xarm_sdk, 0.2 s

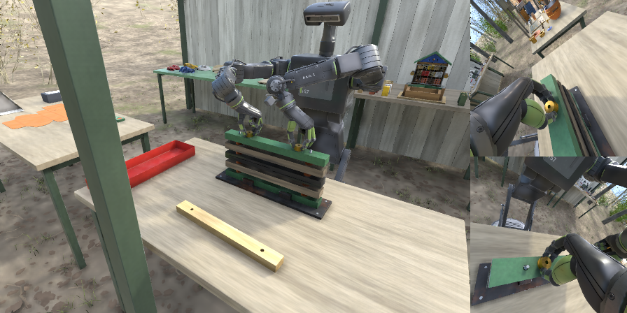R 509 -101 1012, -2 1 -100, -84 55 2, 19, tips 15 30 124, 24 65 126, 5 63 125, -10 43 56, -22 42 51. L 512 108 1012, 0 0 -100, 12 -99 0, 19, tips 15 -30 124, 24 -63 125, 6 -64 125, -10 -43 56, -22 -42 51. Base. Camera 1331 424 1399, -72 -52 -45, -59 81 0
right.set_servo_cartesian([509.2, -100.9, 1012.5, 178.8, -0.2, -123.3])
right.set_gripper_position(167)
right.move_thumb(15.3, 29.8, 123.9)
right.move_index(24.2, 64.9, 125.5)
right.move_middle(5.4, 62.5, 125.0)
right.move_ring(-10.2, 42.9, 55.8)
right.move_little(-21.8, 41.7, 51.0)
left.set_servo_cartesian([511.6, 108.2, 1011.7, -179.9, 0.2, 6.9])
left.set_gripper_position(172)
left.move_thumb(14.7, -29.6, 124.1)
left.move_index(23.6, -63.4, 125.0)
left.move_middle(5.7, -64.5, 125.5)
left.move_ring(-9.9, -42.7, 55.9)
left.move_little(-22.1, -41.8, 51.2)
base.move(0.0, 0.0, 0.0)

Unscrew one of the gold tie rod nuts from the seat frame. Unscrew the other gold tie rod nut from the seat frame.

right.set_servo_cartesian([509.1, -101.2, 1011.2, 178.8, -0.1, -123.3])
right.set_gripper_position(190)
right.move_thumb(15.3, 27.3, 123.9)
right.move_index(24.2, 66.9, 125.5)
right.move_middle(5.4, 65.0, 125.0)
right.move_ring(-10.4, 43.3, 56.2)
right.move_little(-21.3, 41.5, 51.1)
left.set_servo_cartesian([511.4, 107.8, 1009.6, -180.0, 0.2, 6.8])
left.set_gripper_position(189)
left.move_thumb(14.7, -27.5, 124.1)
left.move_index(23.6, -65.4, 124.9)
left.move_middle(5.7, -67.0, 125.5)
left.move_ring(-10.1, -43.0, 56.4)
left.move_little(-21.5, -41.7, 51.7)
base.move(-0.1, 0.0, 0.0)
